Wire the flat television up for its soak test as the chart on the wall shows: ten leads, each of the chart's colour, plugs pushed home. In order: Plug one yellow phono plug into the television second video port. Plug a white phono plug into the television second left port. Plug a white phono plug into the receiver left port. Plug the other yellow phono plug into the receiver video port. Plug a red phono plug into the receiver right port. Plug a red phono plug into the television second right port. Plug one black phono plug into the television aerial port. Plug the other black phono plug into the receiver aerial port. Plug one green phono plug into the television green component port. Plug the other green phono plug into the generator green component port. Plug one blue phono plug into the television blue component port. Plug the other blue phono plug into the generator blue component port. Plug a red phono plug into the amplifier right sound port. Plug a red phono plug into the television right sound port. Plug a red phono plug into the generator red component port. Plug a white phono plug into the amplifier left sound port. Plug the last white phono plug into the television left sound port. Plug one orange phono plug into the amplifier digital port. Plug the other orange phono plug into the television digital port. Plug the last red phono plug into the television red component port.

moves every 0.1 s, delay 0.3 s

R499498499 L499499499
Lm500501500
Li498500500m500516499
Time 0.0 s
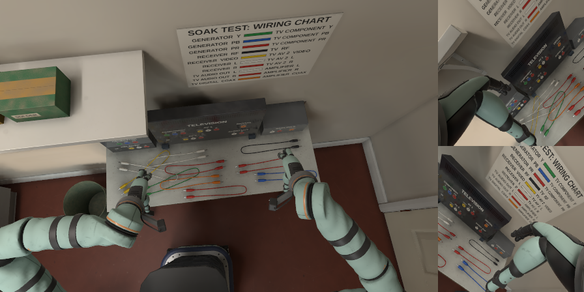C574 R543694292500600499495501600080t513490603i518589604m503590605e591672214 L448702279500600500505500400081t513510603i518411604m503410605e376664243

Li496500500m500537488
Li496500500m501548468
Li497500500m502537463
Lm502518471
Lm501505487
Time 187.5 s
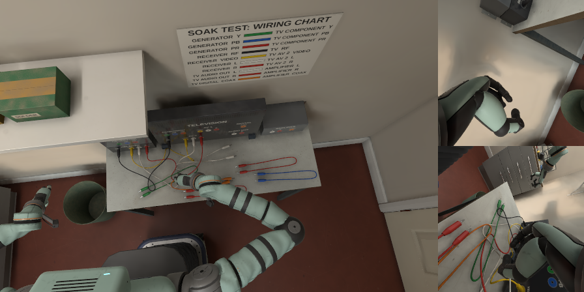C574 R470777303501591541400500502008t515524590i515554592m505536562e554732252 L333781283461592497497495400008t515476591i515446592m506464562e298710213

R549492484500502500500 L507506502499483501500
R540493487499502500500 L506505503500486501500
R533495491500503500500 L505504503500489501500e508511518
R532495492500503499500 L505504503499490500500
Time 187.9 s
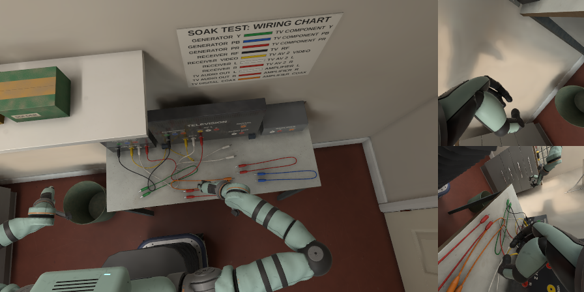C574 R493775295502591541400500505008t515524590i515554592m505536562e563707235 L336784282463592485524493403008t515476591i515446592m506464562e299719221

R534494491500503499500 L505502503500492500500
R533494490501503500500 L504502502500493500500
R531494489500504500500 L503501502500494500500
R529495489499504500500 L502500501500496501500
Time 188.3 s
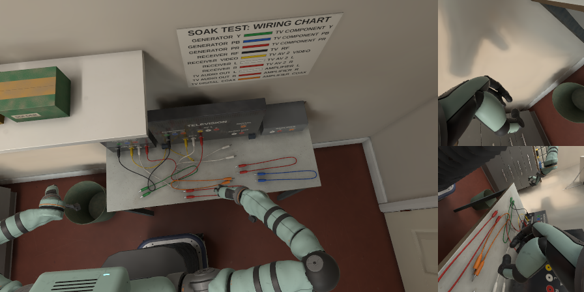C574 R508773291504591540400500510008t515524590i515554592m505536562e559684229 L338786283466591478541493409008t515476591i515446592m506464562e303725229

R526497490500505500500
R517498493500504500500 L500499500500500500500
R507498496
hold
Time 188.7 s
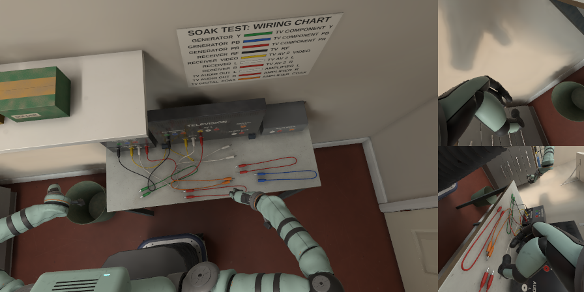C574 R521771287506591540401500516008t515524590i515554592m505536562e559681218 L339787284467591475548493412008t515476591i515446592m506464562e305727233

hold
hold
hold
hold
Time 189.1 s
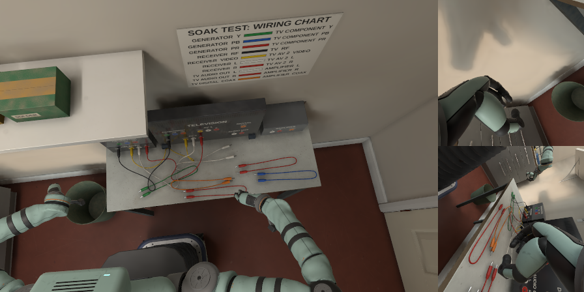C574 R525771286507591540402500518008t515524590i515554592m505536562e559682213 L339787285467591475547493412008t515476591i515446592m506464562e305728233

R499499499
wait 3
B500497500
B500489500
R501499499 B500478500
B500467499
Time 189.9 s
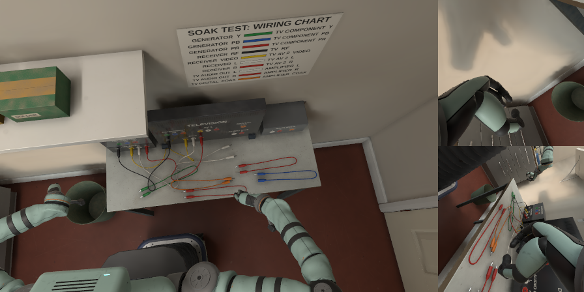C574 R524771286507591540402500518008t515524590i515554592m505536562e559682214 L339787285467591475547493412008t515476591i515446592m506464562e305728233

B501458499
L504497499 B501450499
B501443499
B501439499
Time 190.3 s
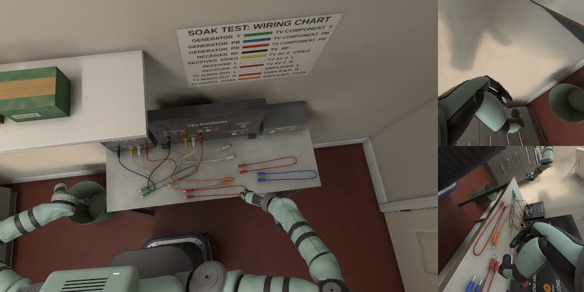C574 R532770287508591540402500518008t515524590i515554592m505536562e569682215 L348788286468591475547493412008t515476591i515446592m506464562e314728234

B500436499
B500435499
B501436499
B501440499
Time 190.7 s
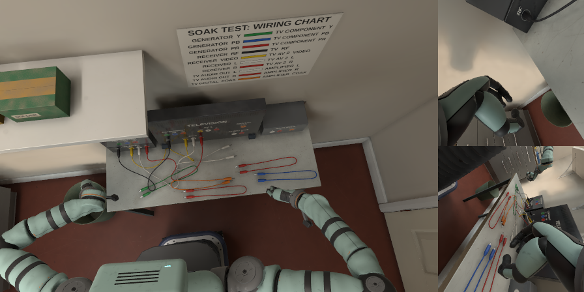C574 R558771290507591540402500518008t515524590i515554592m505536562e593682218 L373787289467591475547493412008t515476591i515446592m506464562e338728238

B500445499
B500452500
B501461500
B501471499
